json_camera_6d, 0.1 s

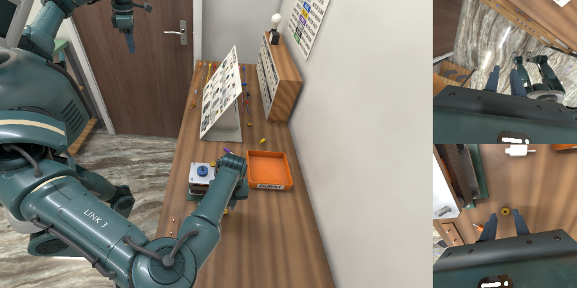R 30 201 698, -6 69 72, 99 -3 11, 34. L -326 -371 827, -6 69 72, 23 71 -67, 23. Base. Camera 687, 7 -69 -72
{"right": {"position": [0.030, 0.201, 0.698], "rotation": [-0.096, -0.726, 0.681, 0.994, -0.029, 0.109], "gripper": 0.034}, "left": {"position": [-0.326, -0.371, 0.827], "rotation": [0.973, -0.126, 0.195, 0.226, 0.712, -0.665], "gripper": 0.023}, "base": [0.000, 0.000, 0.000]}

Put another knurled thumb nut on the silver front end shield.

{"right": {"position": [0.029, 0.207, 0.703], "rotation": [-0.095, -0.726, 0.681, 0.994, -0.028, 0.108], "gripper": 0.034}, "left": {"position": [-0.326, -0.371, 0.827], "rotation": [0.973, -0.126, 0.195, 0.225, 0.712, -0.665], "gripper": 0.023}, "base": [0.000, 0.000, 0.000]}
